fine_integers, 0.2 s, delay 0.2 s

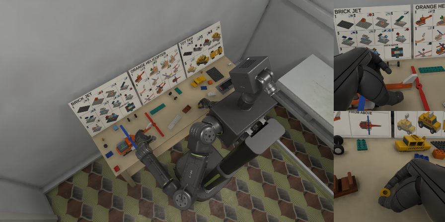R 349 -121 23, 31 44 -85, 82 -58 0, 6, tips 13 25 104, 13 50 105, 6 38 53, -8 34 48, -18 35 43. L 331 362 222, 16 -59 -79, -97 -26 0, 25, tips 13 -13 104, 13 -65 106, 5 -37 62, -8 -34 55, -18 -33 50. Base. Camera -92 565 1404, 35 -30 -89, -61 -79 2
34917,-12141,2350,-24822,-12824,-7137,637,1285,2494,10432,1315,4994,10530,568,3788,5324,-818,3444,4808,-1814,3470,4327,33101,36218,22213,21023,-16147,7195,2525,1275,-1325,10441,1261,-6550,10560,520,-3671,6228,-785,-3382,5491,-1753,-3260,5012,0,0,0

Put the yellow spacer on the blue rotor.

36461,-6309,8358,-23815,-14203,-6797,0,1404,3652,10094,1514,3792,10117,567,3806,5279,-821,3470,4765,-1787,3490,4273,33106,36215,22210,21027,-16149,7194,2571,1279,-1325,10442,1261,-6543,10559,521,-3689,6207,-805,-3326,5426,-1734,-3258,5017,-7,-1,-2
